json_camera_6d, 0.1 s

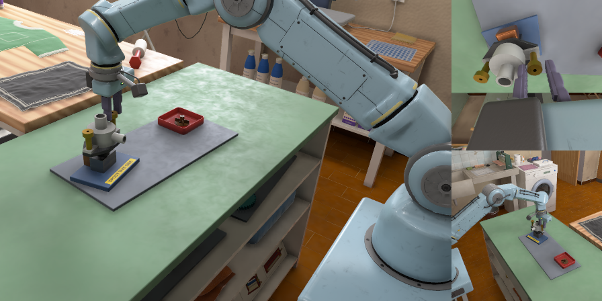R -257 -81 957, -9 85 52, 35 -46 81, 28. Base. Camera 586, 9 -85 -52
{"arm": {"position": [-0.257, -0.081, 0.957], "rotation": [-0.931, -0.257, 0.259, 0.353, -0.460, 0.814], "gripper": 0.028}, "base": [0.000, 0.000, 0.000]}

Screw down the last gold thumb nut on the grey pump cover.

{"arm": {"position": [-0.251, -0.080, 0.957], "rotation": [-0.991, -0.025, -0.132, -0.100, -0.525, 0.845], "gripper": 0.028}, "base": [0.000, 0.000, 0.000]}
